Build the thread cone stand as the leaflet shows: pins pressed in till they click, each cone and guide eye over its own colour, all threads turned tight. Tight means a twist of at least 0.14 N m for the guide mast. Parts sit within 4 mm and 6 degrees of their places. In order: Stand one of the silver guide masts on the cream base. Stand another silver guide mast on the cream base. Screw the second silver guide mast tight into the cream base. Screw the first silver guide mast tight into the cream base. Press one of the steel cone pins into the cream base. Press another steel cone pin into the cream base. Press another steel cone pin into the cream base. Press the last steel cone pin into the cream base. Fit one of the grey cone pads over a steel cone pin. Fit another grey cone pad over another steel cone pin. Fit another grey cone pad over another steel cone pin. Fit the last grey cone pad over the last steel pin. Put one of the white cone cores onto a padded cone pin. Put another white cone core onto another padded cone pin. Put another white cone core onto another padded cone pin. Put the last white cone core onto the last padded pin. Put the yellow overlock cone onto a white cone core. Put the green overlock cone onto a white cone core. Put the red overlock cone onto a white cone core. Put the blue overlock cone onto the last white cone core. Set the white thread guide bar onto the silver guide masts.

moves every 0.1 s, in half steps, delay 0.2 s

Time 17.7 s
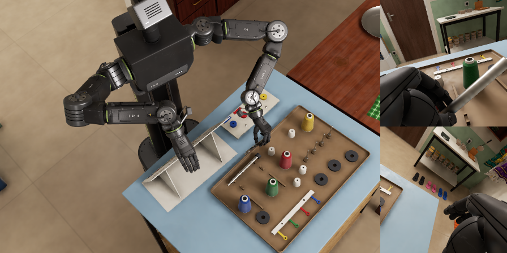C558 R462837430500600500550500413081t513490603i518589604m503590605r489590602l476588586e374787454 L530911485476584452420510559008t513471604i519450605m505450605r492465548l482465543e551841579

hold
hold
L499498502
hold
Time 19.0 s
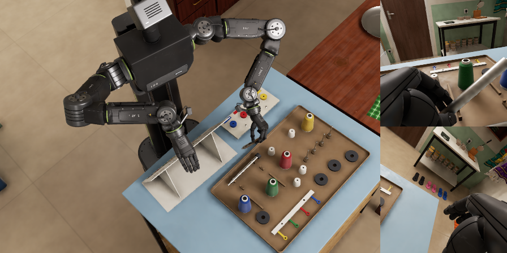C558 R462838430500600500550500413081t513490603i518589604m503590605r489590602l476588586e374787454 L524911485470580448421510561008t513471604i519450605m505450605r492465547l482465543e549847582

L470494502489502507500e476550530
L480494508488500509500e472548541
L494496517488496509500e469542550
L509498527488494509500e468534559
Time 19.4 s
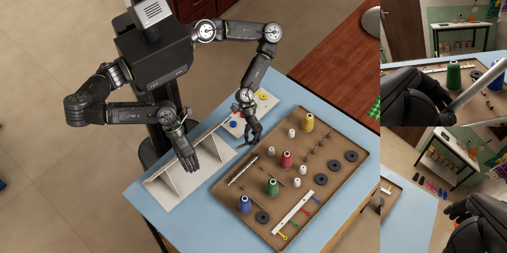C558 R462838430500600500550500413081t513490603i518589604m503590605r489590602l476588586e374787454 L518910484465576444422510562008t513471604i519450605m505450605r492465547l482465543e546856587

L521500535486492508500e468524565
L532500541487490506500e467516567
L537502545489488507500e468508565
L540502549492488505500e468502563
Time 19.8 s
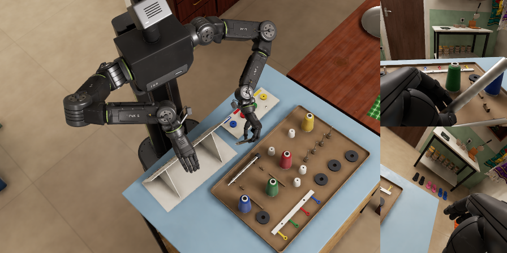C558 R462838430500600500550500413081t513490603i518589604m503590605r489590602l476588586e374787454 L520910488463569438420510559008t513471604i519450605m505450605r492465547l482465543e540860598

L540502549492490505500t501482494m499510495r499499499e468498559
L538502548492492504500e469496555
L535502545492492504500e470498548
L530502541495492502500e472500543
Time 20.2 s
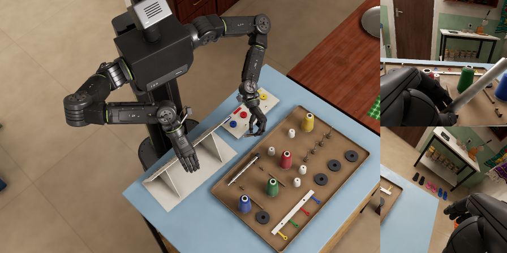C558 R462837430500600500550500413081t513490603i518589604m503590605r489590602l476588586e374787454 L527910496465565432416510553009t512471604i519450605m505450605r491464547l482465543e535859609

L527500537495494502500e472502537
L521498531t502481493i499509497
L516498525497496501500
hold
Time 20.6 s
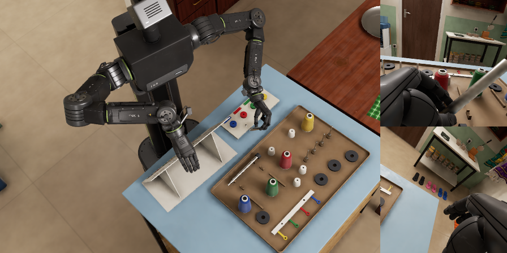C558 R462838430500600500550500413081t513490603i518589604m503590605r489590602l476588586e374787454 L533910503466562429414510550009t512471605i519450605m504450605r491464547l482465543e530859616

L504500508
hold
hold
hold
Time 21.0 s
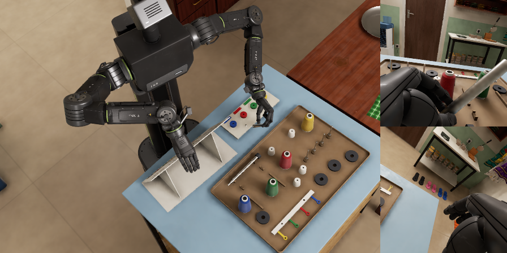C558 R462838430500600500550500413081t513490603i518589604m503590605r489590602l476588586e374787454 L534910505467561428413510548009t512471605i520450605m504450605r491464547l482465543e529859617

hold
hold
hold
L496498501
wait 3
L502498518492498504500
L507498534484496509500
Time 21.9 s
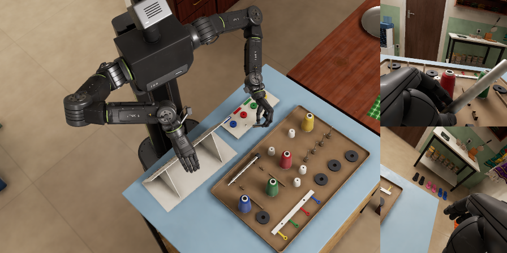C558 R462838430500600500550500413081t513490603i518589604m503590605r489590602l476588586e374787454 L534910505467561428413510548009t512471605i520450605m504450605r491464547l482465543e529859617

L512500555476494513500
L514500571473492516500
L517502583470490519500
L517502587467490520500
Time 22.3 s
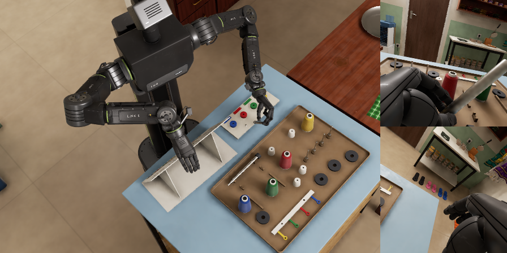C558 R462838430500600500550500413081t513490603i518589604m503590605r489590602l476588586e374787454 L536910511466552422411510545009t512471605i520450605m504450605r491464547l482465543e515865626

L518504590466488522500
L518504590466488522500
L519502594467490520500
L520502597465490519500
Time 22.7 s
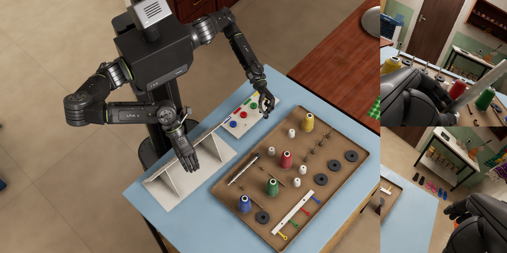C558 R462838430500600500550500413081t513490603i518589604m503590605r489590602l476588586e374788454 L539910525466532412408506538009t512471605i520450605m504450605r491464547l482465543e492873631

L520502597468490518500
L518502592470490517500e452514491
L514508571478494513500
L510514548484496509500
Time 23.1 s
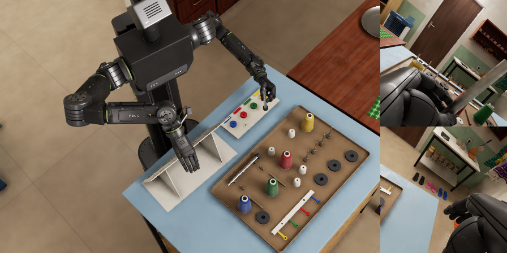C558 R462838430500600500550500413081t513490603i518589604m503590605r489590602l476588586e374787454 L543910542469511406405502532009t512471605i520450605m504450605r491464547l482465543e480876630

L506512525
hold
hold
hold
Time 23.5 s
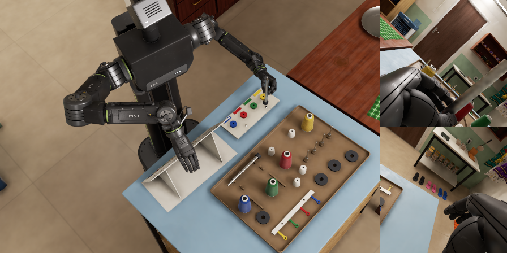C558 R462838430500600500550500413081t513490603i518589604m503590605r489590602l476588586e374787454 L545911550471501404404500529009t512471605i520450605m504450605r491464547l482465543e478877629

L498512493
L500522487
L500520487
L500510494
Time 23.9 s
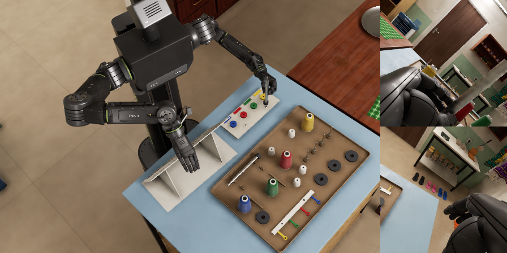C558 R462838430500600500550500413081t513490603i518589604m503590605r489590602l476588586e374787454 L545913550471500404404500529009t512471605i520450605m504450605r491464547l482465543e478878629

hold
hold
hold
L499500502
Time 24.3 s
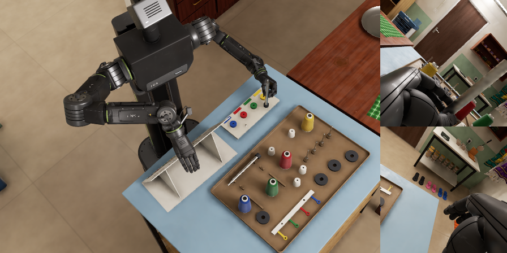C558 R462838430500600500550500413081t513490603i518589604m503590605r489590602l476588586e374787454 L545915548471500404404500529009t512471605i520450605m504450605r491464547l482465543e479879627

L499500504
hold
L497502503
L497504501
hold
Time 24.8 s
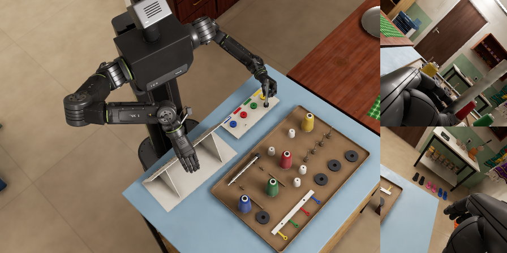C558 R462838430500600500550500413081t513490603i518589604m503590605r489590602l476588586e374787454 L545915549471501404404500529009t512471605i520450605m504450605r491464547l482465543e479879627

L500506500
L499506502
hold
L497500501
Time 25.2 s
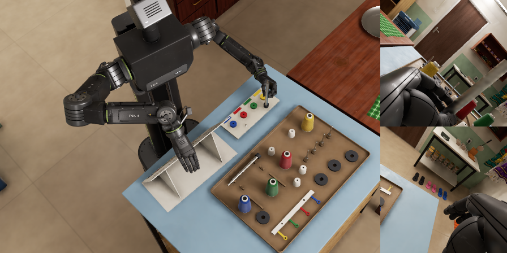C558 R462838430500600500550500413081t513490603i518589604m503590605r489590602l476588586e374787454 L545916549471500404404500529009t512471605i520450605m504450605r491464547l482465543e480880626

hold
hold
L497502501
L497504501499502502500
L500504500499510502500
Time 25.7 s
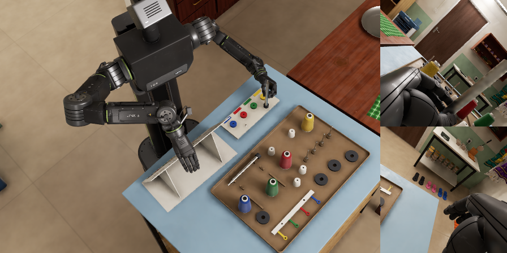C558 R462838430500600500550500413081t513490603i518589604m503590605r489590602l476588586e374787454 L545917549471501404404500529009t512471605i520450605m504450605r491464547l482465543e480880626

L502502501500520500500
L503500499498532499500
L503500497500540500500
L505500498500542500500
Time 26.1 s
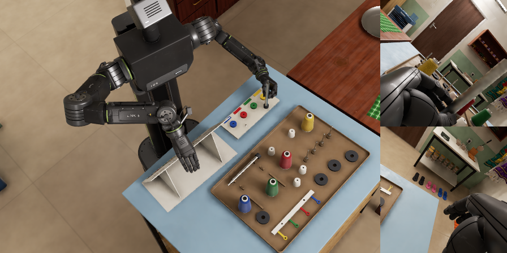C558 R462837430500600500550500413081t513490603i518589604m503590605r489590602l476588586e374787454 L545917549462500408408500538009t512471605i520450606m504450605r491464547l482465543e485879626

L505500498501540498500i498510496
L503496499501528498500
L500492500
hold
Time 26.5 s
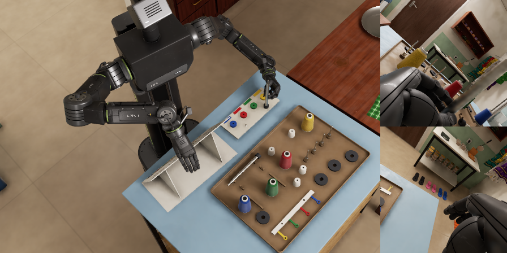C558 R462838430500600500550500413081t513490603i518589604m503590605r489590602l476588586e374787454 L546917548441500419419500559009t513471605i519450605m504450605r491464547l482465543e498877624

hold
L497494501
hold
hold
L497498501
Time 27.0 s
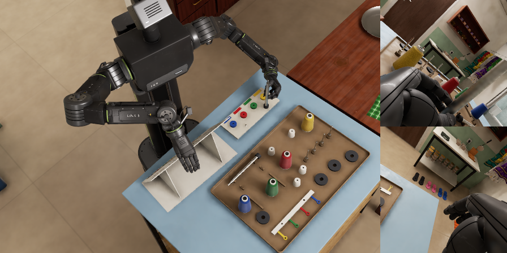C558 R462838430500600500550500413081t513490603i518589604m503590605r489590602l476588586e374787454 L546917548440500420420500560009t511471605i519450605m504450605r491464547l482465543e499877625

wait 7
Lm500508497
Lt501491497i500504498m500504498
L497496501t500501500i500499500m500501500
L497494501m500499500
Lt500502500i500498500m500498500
Lt500502500i500498500m500498500
Lt500503500i500497500m500497500
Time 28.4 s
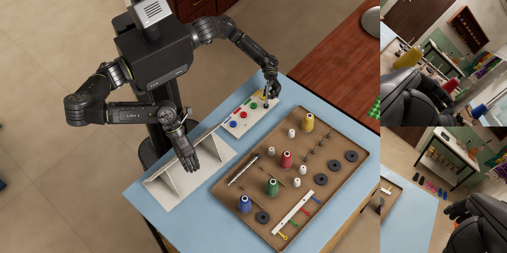C558 R462838430500600500550500413081t513490603i518589604m503590605r489590602l476588586e374787454 L546916549440500420420500560013t511473605i519448605m504448605r491464547l482465543e499877625

Lt501506500i500495500m500494500r500500501l500501503
Lt501504500m501495500r500502505
Li501497500m501498500r500501504l501502503
Li501499500m501500500r500502506l501501504
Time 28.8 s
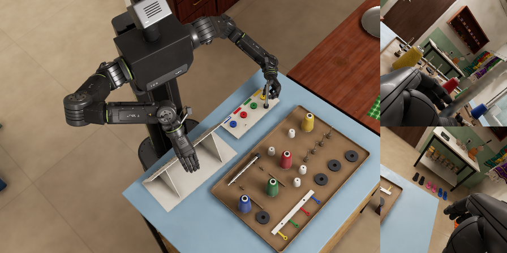C558 R462838430500600500550500413081t513490603i518589604m503590605r489590602l476588586e374787454 L546916549440500420420500560022t512478605i519444605m504443605r491464548l481466545e499877625

hold
Lr500501504l500500503
L505496510
L515492523
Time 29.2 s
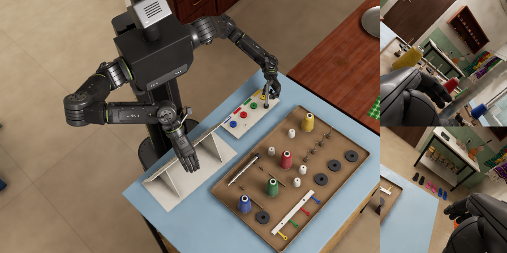C558 R462838430500600500550500413081t513490603i518589604m503590605r489590602l476588586e374787454 L546916549440500420420500560023t512479605i520443605m505443605r491466554l482467549e499877625

L521472529t501500499
L516442525
L509418516t501500500
L502406507
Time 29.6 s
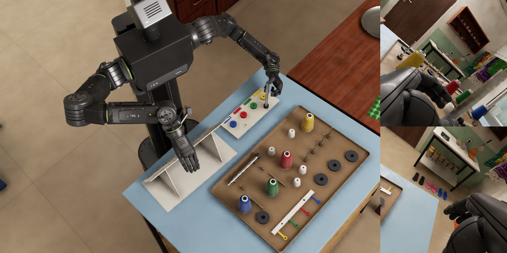C558 R462838430500600500550500413081t513490603i518589604m503590605r489590602l476588586e374787454 L549912552440500420420500560023t512479604i520443605m505443605r491467555l482467550e500873627

L499410504
L497420501e490464528
L497444501
L498468499
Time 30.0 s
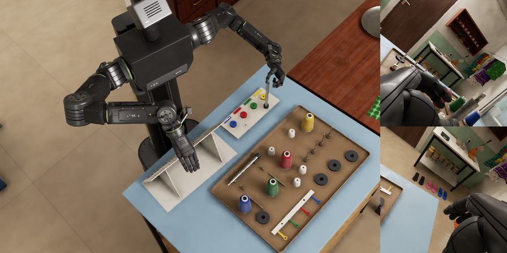C558 R462838430500600500550500413081t513490603i518589604m503590605r489590602l476588586e374787454 L549897553440501420420500560023t513479605i520443605m505443605r491467555l482467550e500865634

hold
hold
L497498501
hold
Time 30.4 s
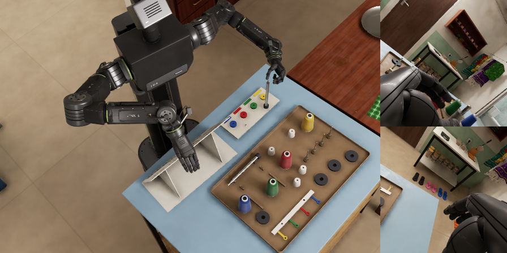C558 R462838430500600500550500413081t513490603i518589604m503590605r489590602l476588586e374787454 L549893553440500420420500560023t513479605i520443605m505443605r491467555l482467550e499863635

L500498500498498499500
L508496495497492497500e501504496
L524494486493480491500e500510494
L546492474488466485500e502516490
L565494466488450481500e502526484
L585500461490438479500e502532477
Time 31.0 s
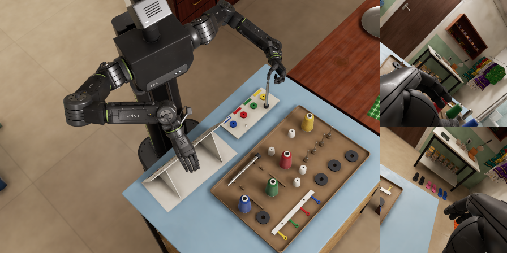C558 R462838430500600500550500413081t513490603i518589604m503590605r489590602l476588586e374787454 L552893552446500416416504554023t513479605i520443605m505443605r491467555l482467550e499865634

L597516461500428483500e502538471
L598540459513424494500e503542467
L587570455530428507500e503546463
L560598445545442523500e503550456
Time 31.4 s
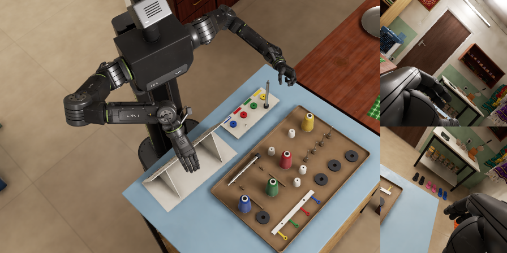C558 R462838430500600500550500413081t513490603i518589604m503590605r489590602l476588586e374787454 L566893545473499404405516526023t513479605i520443605m505443605r491467555l482467550e500869631

L524618434558466534500e506548453
L495618437565492539500e513540454
L482600451565518537500e521526461
L474570467557536529500e526516469
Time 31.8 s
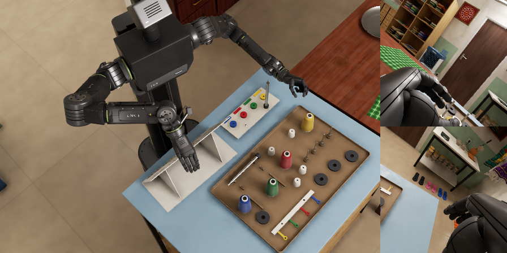C558 R462838430500600500550500413081t513490603i518589604m503590605r489590602l476588586e374787454 L580911535509525404400503492023t513479605i520443605m505443605r491467555l482467550e502878622

L462538471545554523500e529508472
L448508468529566515500e530504475
L440482467512574509500e532500477
L437464468499574504500
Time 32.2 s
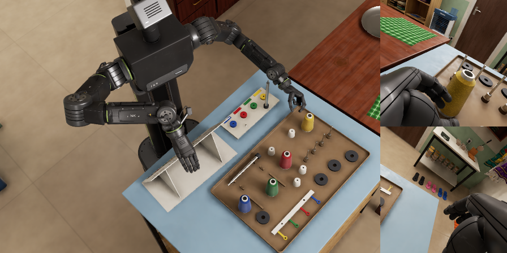C558 R462838430500600500550500413081t513490603i518589604m503590605r489590602l476588586e374787454 L575925529482554418402486512023t513479605i520443605m505443605r491467555l482467550e507881617

L441452474488568498500
L450446480481560493500e523496485
L461450486479548492500e517498487
L471460492483534494500e514498490
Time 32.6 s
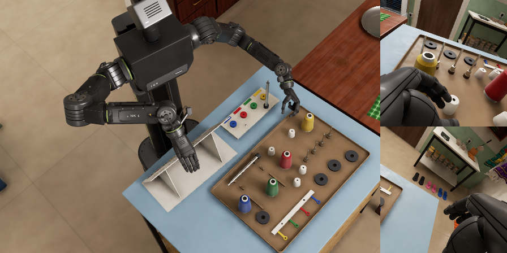C558 R462838430500600500550500413081t513490603i518589604m503590605r489590602l476588586e374787454 L563919524449553432416484551023t513479605i520443605m505443605r491467555l482467550e511880614

L482476496488520498500e508500495
L492488499
hold
hold
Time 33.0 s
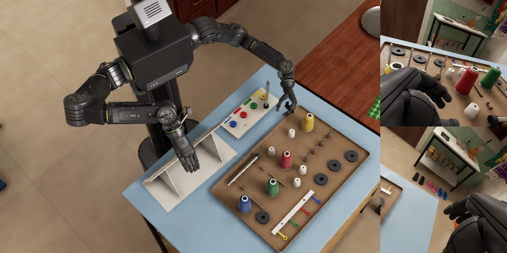C558 R462838430500600500550500413081t513490603i518589604m503590605r489590602l476588586e374787454 L558913522438549438427493568023t513479605i520443605m505443605r491467555l482467550e513880613

L498496476508502495500
L495494449517504489500
L488492417526508482500
L482492398534510478500
